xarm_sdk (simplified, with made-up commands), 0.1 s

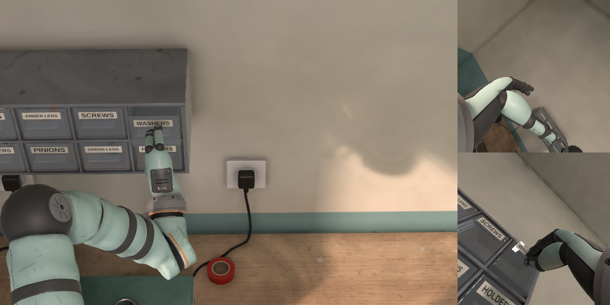R 390 -670 1370, 77 -64 -8, 6 -5 100, 0, tips 13 35 104, 18 44 105, 5 44 105. L 269 102 1578, 10 -98 16, -99 -10 3, 81, tips 13 10 103, 18 -89 104, 3 -89 105. Camera -377 -83 2245, 51 -51 -69, -71 -70 -1
right.set_servo_cartesian([389.5, -669.6, 1369.9, 94.5, -0.2, 50.2])
right.set_gripper_position(0)
right.move_thumb(13.5, 34.9, 104.3)
right.move_index(17.9, 43.7, 104.7)
right.move_middle(5.0, 44.2, 105.3)
left.set_servo_cartesian([269.3, 101.6, 1578.2, 11.4, -80.5, 84.5])
left.set_gripper_position(850)
left.move_thumb(12.7, 10.3, 103.3)
left.move_index(17.8, -89.0, 104.3)
left.move_middle(3.4, -89.4, 105.3)

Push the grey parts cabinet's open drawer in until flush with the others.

right.set_servo_cartesian([403.3, -683.4, 1369.9, 94.8, -0.2, 50.2])
right.move_thumb(19.7, 70.1, 81.3)
right.move_index(15.9, 22.1, 92.2)
right.move_middle(4.3, 31.2, 97.6)
left.set_servo_cartesian([269.0, 102.1, 1578.3, 11.0, -80.4, 84.9])
